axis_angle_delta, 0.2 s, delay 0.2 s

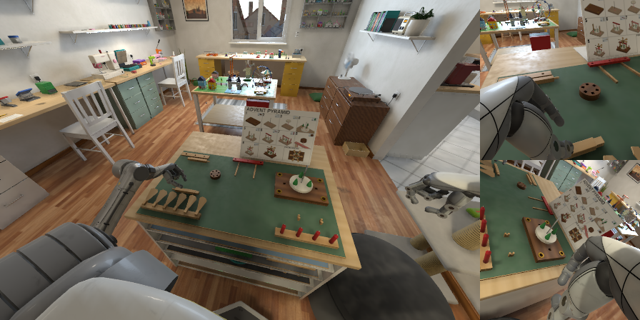R 602 -302 241, 0 0 -100, 52 85 0, 6, tips 17 35 123, 18 67 124, 7 47 80, -11 44 71. L 443 514 70, 16 -50 -85, -95 -31 1, 13, tips 15 -30 135, 16 -71 135, 7 -47 80, -11 -43 71. Base. Camera 128 40 648, 66 35 -66, 47 -88 0

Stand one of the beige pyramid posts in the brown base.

right position: 0.0 0.0 0.0; rotation: 1.00 0.09 0.01 0.1; gripper: 0.6; thumb: 0.0 0.1 0.0; index: 0.0 -0.1 0.0; middle: 0.0 0.0 0.0; ring: 0.0 0.0 0.0
left position: -0.9 0.5 -2.1; rotation: -0.41 0.60 0.68 1.1; gripper: 1.3; thumb: -0.1 0.0 0.0; index: 0.0 0.0 0.0; middle: 0.0 0.0 0.0; ring: 0.0 0.0 0.0
base: 0.0 0.0 0.0
